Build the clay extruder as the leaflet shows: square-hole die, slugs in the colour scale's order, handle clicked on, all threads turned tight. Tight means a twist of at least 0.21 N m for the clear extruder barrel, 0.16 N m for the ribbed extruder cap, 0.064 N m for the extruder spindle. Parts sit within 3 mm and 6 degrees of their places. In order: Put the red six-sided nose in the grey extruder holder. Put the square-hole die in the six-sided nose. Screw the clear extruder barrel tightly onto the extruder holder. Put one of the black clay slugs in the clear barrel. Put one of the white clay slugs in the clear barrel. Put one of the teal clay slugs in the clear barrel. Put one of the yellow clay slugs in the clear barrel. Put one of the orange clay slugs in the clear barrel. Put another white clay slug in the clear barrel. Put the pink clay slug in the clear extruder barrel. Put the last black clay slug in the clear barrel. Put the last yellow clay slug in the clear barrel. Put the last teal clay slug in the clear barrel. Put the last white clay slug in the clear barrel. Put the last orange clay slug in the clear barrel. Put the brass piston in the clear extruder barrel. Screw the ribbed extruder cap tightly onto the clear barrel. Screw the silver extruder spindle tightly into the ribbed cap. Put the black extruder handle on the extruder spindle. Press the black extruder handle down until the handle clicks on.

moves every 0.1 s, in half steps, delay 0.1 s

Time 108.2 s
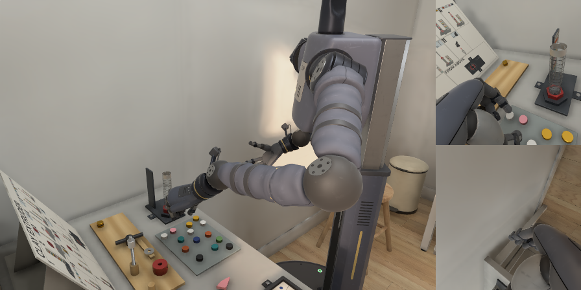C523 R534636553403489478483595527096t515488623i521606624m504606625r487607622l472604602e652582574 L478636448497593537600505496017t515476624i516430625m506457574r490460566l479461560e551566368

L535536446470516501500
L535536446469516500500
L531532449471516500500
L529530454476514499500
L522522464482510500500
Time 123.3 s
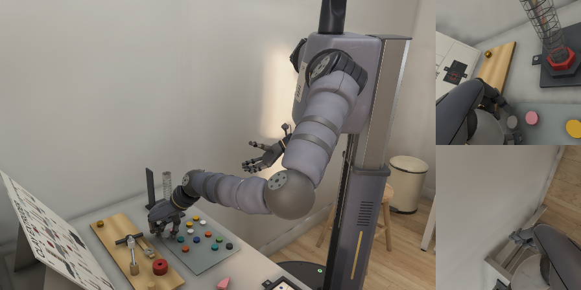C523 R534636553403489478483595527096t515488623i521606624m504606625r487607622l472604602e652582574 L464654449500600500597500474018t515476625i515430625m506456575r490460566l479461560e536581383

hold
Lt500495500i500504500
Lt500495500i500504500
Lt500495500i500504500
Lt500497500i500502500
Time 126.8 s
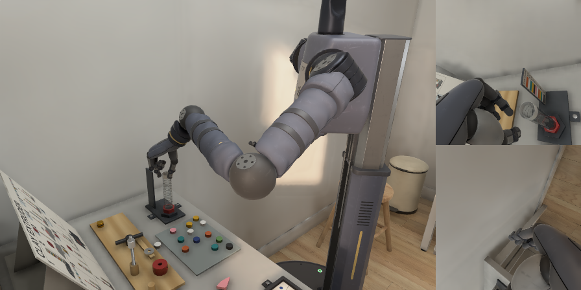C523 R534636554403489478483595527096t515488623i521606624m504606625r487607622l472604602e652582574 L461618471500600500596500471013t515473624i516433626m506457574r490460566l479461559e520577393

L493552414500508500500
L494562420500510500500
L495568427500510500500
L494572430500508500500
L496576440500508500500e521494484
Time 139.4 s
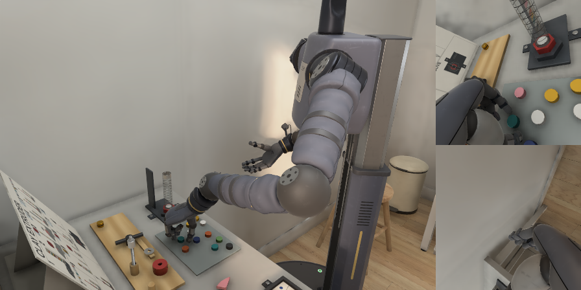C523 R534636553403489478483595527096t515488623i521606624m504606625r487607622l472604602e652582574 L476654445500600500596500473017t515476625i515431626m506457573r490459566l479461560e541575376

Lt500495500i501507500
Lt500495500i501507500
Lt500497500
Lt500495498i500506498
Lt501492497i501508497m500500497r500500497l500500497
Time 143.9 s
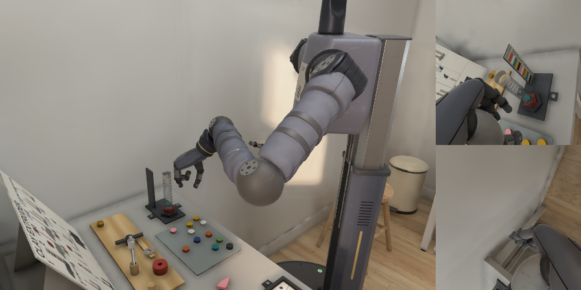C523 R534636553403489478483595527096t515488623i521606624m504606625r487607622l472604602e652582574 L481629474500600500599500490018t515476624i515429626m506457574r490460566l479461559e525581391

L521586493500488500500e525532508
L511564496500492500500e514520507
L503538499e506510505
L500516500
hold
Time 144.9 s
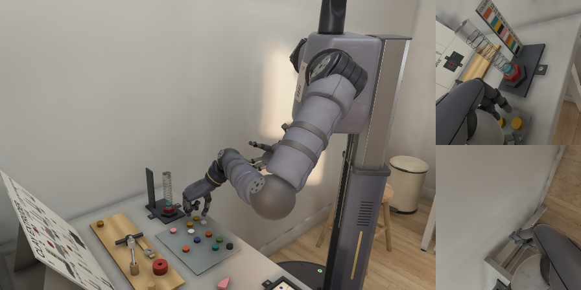C523 R534636553403489478483595527096t515488623i521606624m504606625r487607622l472604602e652582574 L485652472500600500600500500018t515476624i515429626m506457574r490460566l479461559e531589394

L500512500
L500512500
hold
hold
Li500501499
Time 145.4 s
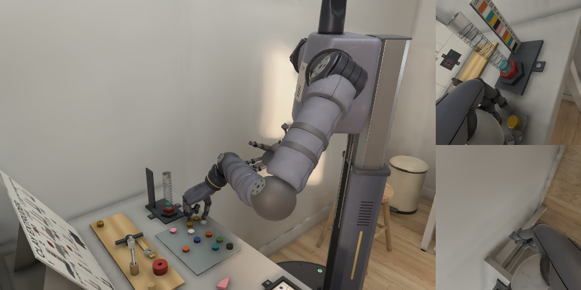C523 R534636553403489478483595527096t515488623i521606624m504606625r487607622l472604602e652582574 L485654472500600500600500500018t515476624i516430625m506457574r490460566l479461559e531590395

hold
Lt500497500i500506499
Lt500496500i500504500
hold
Lt500497500i500503500
Lt500497500i500504500
hold
Lt500497500i500504500
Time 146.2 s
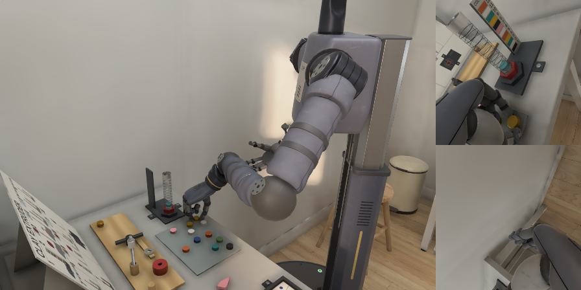C523 R534636553403489478483595527096t515488623i521606624m504606625r487607622l472604602e652582574 L485654472500600500600500500010t515471624i516437625m506457575r490460566l479461559e531590395

Lt500497500i500504500
Lt499500500i500501500
Lt500496499i500504499m500500498r500499499l500500499
L500498500t501494498i501506498m500500497r500500497l500500497
L500486500t501492498i501507498
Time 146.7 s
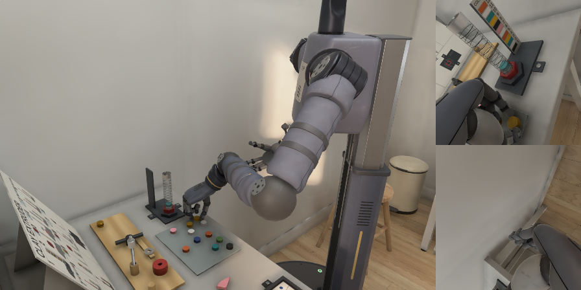C523 R534636553403489478483595527096t515488623i521606624m504606625r487607622l472604602e652582574 L485654472500600500600500500008t515470624i516438625m506456574r490460566l479461559e531590395

L500468500500502500500i501507498m500500497r500500497
L500444500500506500500m500500497r500500497l501500498
L497426501500508500500m500500497r500500497l501499498
L489414504500510500500m500500497r500500497l500499498e474462485
L479408507500512500500m500500497r500499497l500500498
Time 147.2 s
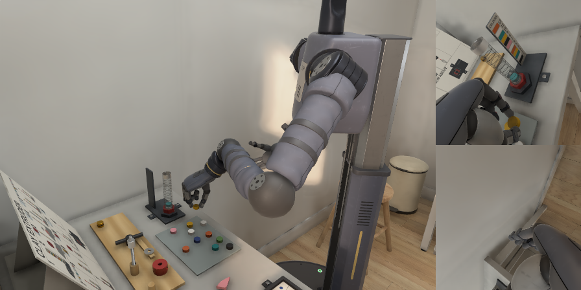C523 R534636553403489478483595527096t515488623i521606624m504606625r487607622l472604602e652582574 L485641472500600500600500495007t515470624i516439625m506456569r490460561l479460555e530587392

L470408512500514500500
L464410514501514498500m500500497l500499498
L455416516501516498500
L446428520500516500500m500499498r499499499
L437460525500514500500e463474522
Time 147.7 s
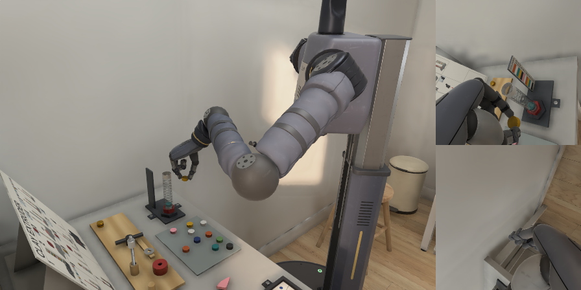C523 R534636553403489478483595527096t515488623i521606624m504606625r487607622l472604602e652582574 L475617476500600500598500482007t515470624i516439625m506456565r490459558l478459552e521576392

L434490526500512500500
L446506520
L465512512500504500500
L486514506
L497514501
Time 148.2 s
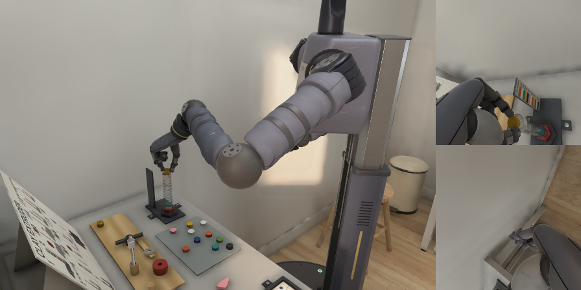C523 R534636553403489478483595527096t515488623i521606624m504606625r487607622l472604602e652582574 L462616481501600500597499474008t515470624i516439625m506455565r490459558l478459552e514573398

hold
hold
hold
Lt501495499i501505499r500499500
Lt500498500i500502500
Lt500501500i500499500r500501500
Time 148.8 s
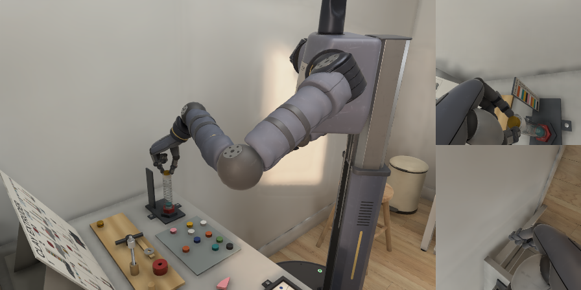C523 R534636553403489478483595527096t515488623i521606624m504606625r487607622l472604602e652582574 L462617481500600500597500474008t515470624i516439625m506455565r490458558l478459552e514574398

Lt500502500i500498500r500501500
Lt500503500i500497500
Lt500504500i500496500
Lt500504500i499493500m500500502r500500503l500502502
Lm500503505r500501504l501502503
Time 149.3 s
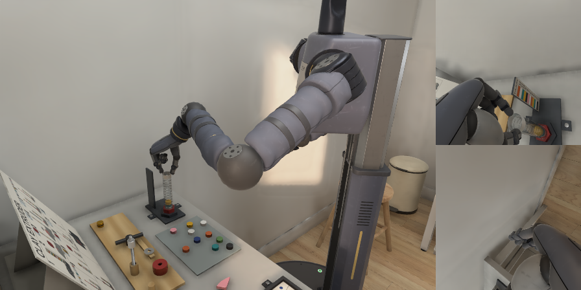C523 R534636553403489478483595527096t515488623i521606624m504606625r487607622l472604602e652582574 L462617481500600500597500474014t515474624i516435626m506455565r490459558l478459552e514574398

Lt500502500m500502505l501502503
Lm500500503l501500505
L500488500m500500502r500500502l500500504
L500470500500498500500m500500502r500500502
L516474485500494500500m500500502r500500502l500500502
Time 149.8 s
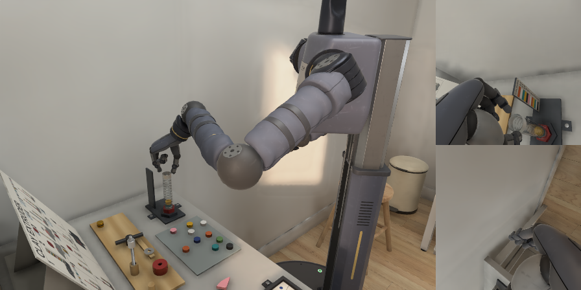C523 R534636553403489478483595527096t515488623i521606624m504606625r487607622l472604602e652582574 L462615481500600500597500474018t515476624i515430626m506457570r490460563l479461558e514574398

L544496464500490500500m500500502r500500502
L565522443500488500500m500500502r500500502
L573542435502488501500m500500502e561502438
L572558437500488500500e564502442
L567568444500488500500m500499502e563506453
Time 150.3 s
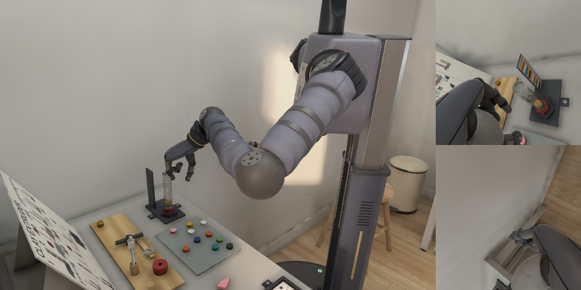C523 R534636553403489478483595527096t515488623i521606624m504606625r487607622l472604602e652582574 L476619468500600500599500484018t515476624i515430626m507457573r490460565l479461560e523573388

L563576448500486500500
L558582448500486500500
L555580451498488499500
L550576455498488499500
L537566469500490500500
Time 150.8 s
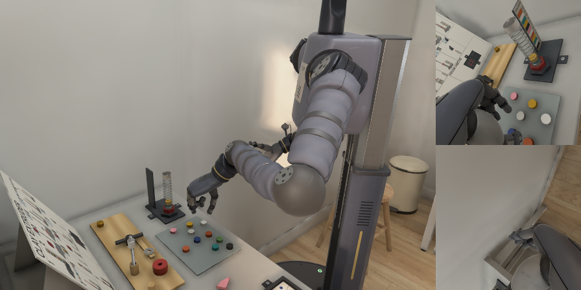C523 R534636553403489478483595527096t515488623i521606624m504606625r487607622l472604602e652582574 L492640455500600500600500496018t515476624i515430626m507456574r490460566l479461560e539576377

L519552485500494500500
L507532495
hold
hold
hold
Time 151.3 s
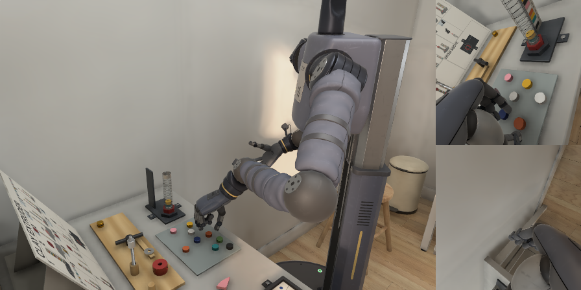C523 R534636553403489478483595527096t515488623i521606624m504606625r487607622l472604602e652582574 L496649451500600500600500500018t515476624i515430626m507456574r490460566l479461560e544578376

L499502502500504500500
L501506503500508500500
L502508501500510500500
L502510501500512500500
L502514501e496496500
L500516500
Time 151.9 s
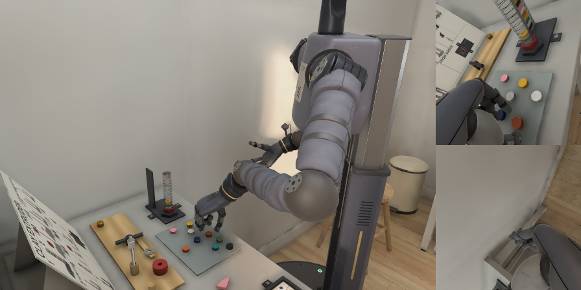C523 R534636553403489478483595527096t515488623i521606624m504606625r487607622l472604602e652582574 L496651452500600500600500492018t515476624i515430626m507456574r490460566l479461560e545578376

L499514502
L500512500
L500506500
hold
hold
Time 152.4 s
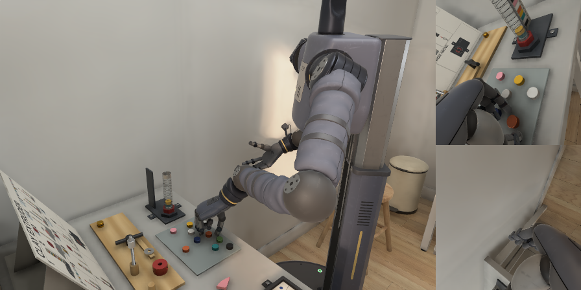C523 R534636553403489478483595527096t515488623i521606624m504606625r487607622l472604602e652582574 L496654452500600500600500491018t515476624i515430626m507456574r490460566l479461560e544578377

hold
Lt500495500i500506500
hold
Li500506500
Lt500496500i500506500
Lt500496500i501506500
Li501507500
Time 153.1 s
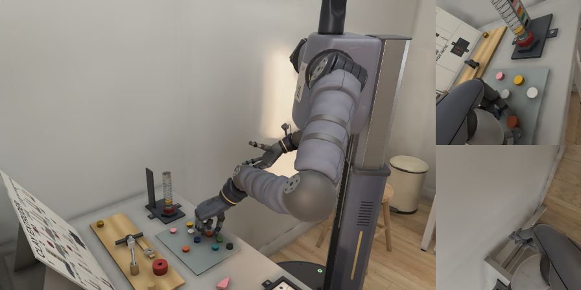C523 R534636553403489478483595527096t515488623i521606624m504606625r487607622l472604602e652582574 L496654452500600500600500491010t515471624i515436626m507456574r490460566l479461560e544578377

Lt500499500i500504499
Lt501495498i501507497m500500498r500499499l500500498
L500492500500502500500t501493498i501507497m500500497r500500497l501500497
L500478500t501490498i501508498
L499454502500502500500m500500497r500500497l501499497
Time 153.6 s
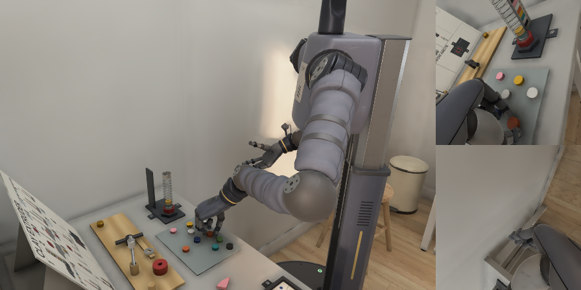C523 R534636553403489478483595527096t515488623i521606624m504606625r487607622l472604602e652582574 L496654452500600500600500491008t515471624i516440625m507456573r490460564l478461558e544578376

L497430501500504500500m500500497r500500497
L487416509500506500500m500500497l500500498
L471416524500508500500t500492498m500500497r500500497l500500498
L457422539501508498500e454488518
L447428545501508498500m500500497r500499498l500499498e444494529
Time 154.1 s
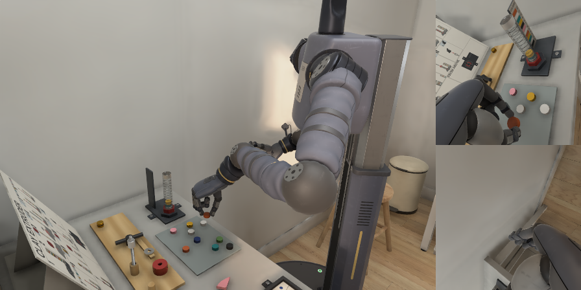C523 R534636553403488478483595527096t515488623i521606624m504606625r487607622l472604602e652582574 L493636454499600500599501487007t515470625i515440626m507456569r490460560l479460555e541572374

L441432549500508500500e440498538
L439438553500508500500
L433448556500506500500t501492498m500499498r500499499l500499499
L429458559500506500500
L429468559500506500500
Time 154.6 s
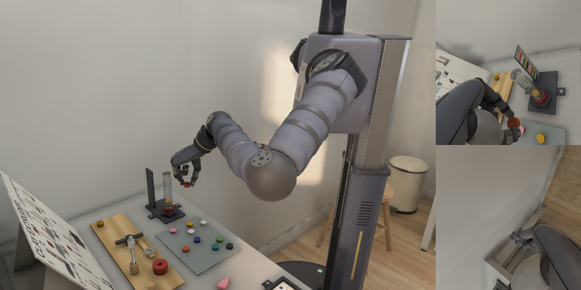C523 R534636553403489478483595527096t515488623i521606624m504606625r487607622l472604602e652582574 L477618468500600500598500480007t515470625i515440626m507456566r490459558l478459553e525571385

L433476556499508502500
L448492544499506502500
L470510525502504501500
L489520510502502501500e496504509
L497520501e499502502
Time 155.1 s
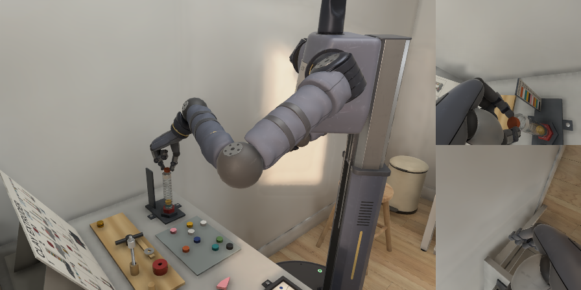C523 R534636554403489478483595527096t515488623i521606624m504606625r487607622l472604602e652582574 L462614481500600500597500474007t515470625i515440626m507455564r490458558l478458552e514573398

L500512500
hold
hold
L501502498
hold
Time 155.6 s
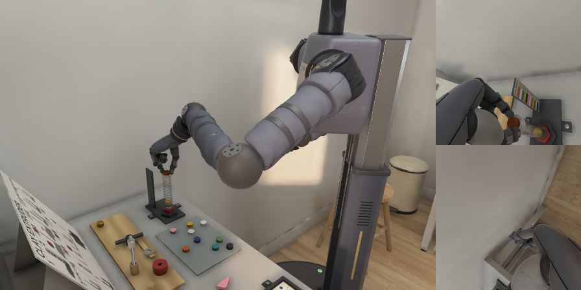C523 R534636553403489478483595527096t515488623i521606624m504606625r487607622l472604602e652582574 L462617481500600500597500474007t515470625i515440626m507455564r490458558l478458552e514573398

hold
Lt501494498i501506498r500499500
Lt500498499i500502499r500499500
Lt500501500i500499500r500501500
Lt500502500i500498500r500501500
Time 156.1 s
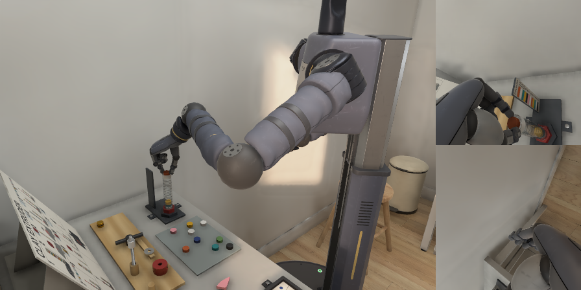C523 R534636553403489478483595527096t515488623i521606624m504606625r487607622l472604602e652582574 L462617481500600500597500474008t515471624i515440626m507455564r490458558l478458552e514573398

Lt500503500i500496500
Lt500504500i499495500
Lt500506500i499489500m500500502r500500503l500501501
Lt500503500m500503505r500500504l501503503
Li500496500m500501504r500501503l500501503
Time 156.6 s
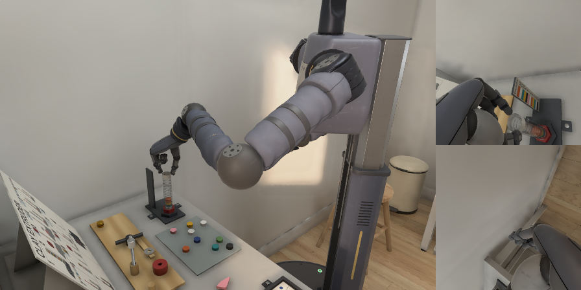C523 R534636553403489478483595527096t515488623i521606624m504606625r487607622l472604602e652582574 L462617481500600500597500474018t515476625i515431626m507455565r490459559l478459553e514573398

Lm499500506r500500502l500501502
L502492501m499499505r500500502l500500502
L505478498m500500502r500500502
L524476487m500500502
L553488472m500500502r500500502l500500502
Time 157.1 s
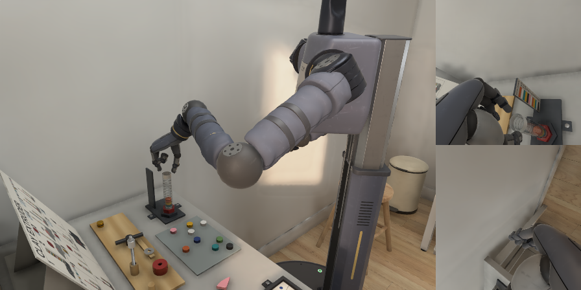C523 R534636553403489478483595527096t515488623i521606624m504606625r487607622l472604602e652582574 L463614480500600500597501474019t515477624i515429626m506456572r490459563l478461556e514573397

L575508460
L583524456r500500502
L580544459l501500502
L571562463r500501501e553504459
L559576471
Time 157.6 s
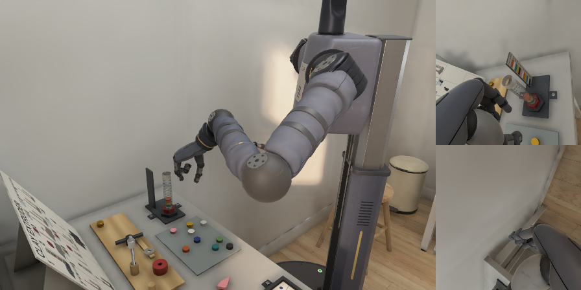C523 R534636553403489478483595527096t515488623i521606624m504606625r487607622l472604602e652582574 L483621470499600500597501474019t515477624i515429626m506456574r491459565l479461559e525573385

L544586477
L529592485
L515590492
L505576498
L500554500
